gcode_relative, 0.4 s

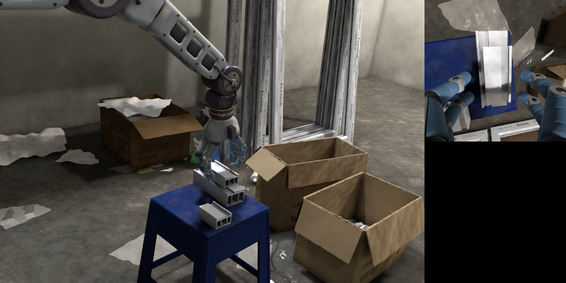R 1096 15 382, 14 6 -99, 99 -7 14, 71, tips 18 -44 146, 18 43 147, -18 43 146, -18 -43 147. Camera 406 -726 854, 61 70 -37, 77 -64 7

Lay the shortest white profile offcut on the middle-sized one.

G91 G1 X-52.7 Y-54.1 Z2.8 A-1.9 B0.2 C1.3 S72.3
